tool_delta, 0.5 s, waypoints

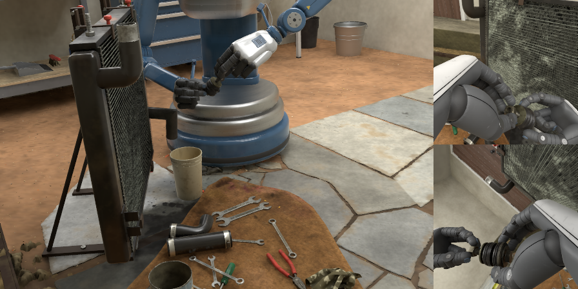R -57 457 1518, 73 -8 -68, -68 -24 -70, 43, tips 21 34 176, 33 99 177, 8 98 177, -14 61 79, -31 59 72. L 1 394 1488, -60 74 30, 55 11 82, 13, tips 22 -51 176, 34 -85 177, 8 -86 177, -14 -61 80, -31 -59 72. Camera 942, -2 40 91, 100 6 0

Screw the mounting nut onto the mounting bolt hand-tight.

R501499501500500500485t505540487i497477493m500482493r500500499l501500501 L499501497500500524487t500485495i499504499m500509496r500500500l501500500
